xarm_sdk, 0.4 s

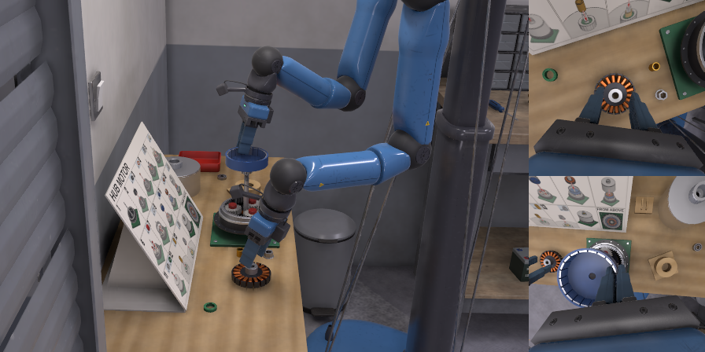R 441 52 209, 24 7 -97, 23 -97 -1, 8. L 412 324 63, 30 -17 -94, -50 -87 0, 46. Base. Camera 434 1633 838, -3 -91 -41, -100 2 3
right.set_servo_cartesian([440.8, 52.2, 209.4, -179.3, -14.4, 13.4])
right.set_gripper_position(73)
left.set_servo_cartesian([412.1, 324.3, 63.5, 179.8, -20.0, -29.6])
left.set_gripper_position(413)
base.move(0.0, 0.0, 0.0)

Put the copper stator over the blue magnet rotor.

right.set_servo_cartesian([439.6, 51.9, 198.2, -178.8, -14.5, 13.3])
right.set_gripper_position(0)
left.set_servo_cartesian([411.8, 324.3, 63.7, 179.8, -20.0, -29.6])
base.move(0.0, 0.1, 0.0)
